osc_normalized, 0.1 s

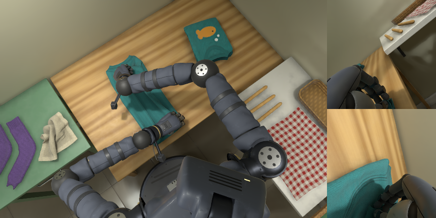R 622 4 834, 7 -49 -87, 89 43 -17, 0, tips 15 43 122, 21 58 126, 4 57 125, -13 56 122, -28 57 110. L 332 -104 824, 6 -43 -90, -12 89 -43, 0, tips 14 -44 122, 21 -57 125, 4 -57 125, -13 -57 122, -28 -57 110. Base. Camera 145 68 1990, 23 -12 -96, -43 -90 0

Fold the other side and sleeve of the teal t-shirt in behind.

[0.000, 0.000, 0.000, 0.000, 0.000, 0.000, 0.64, 0.004, -0.021, 0.001, 0.000, 0.000, 0.000, -0.004, 0.006, -0.002, 0.000, 0.000, 0.000, 0.000, 0.018, 0.000, 0.004, 0.009, -0.003, 0.052, 0.008, 0.001, 0.63, 0.000, 0.020, 0.004, -0.003, -0.008, 0.001, 0.000, 0.000, 0.000, 0.000, 0.000, 0.000, 0.000, -0.020, 0.000, 0.000, 0.000, 0.000]
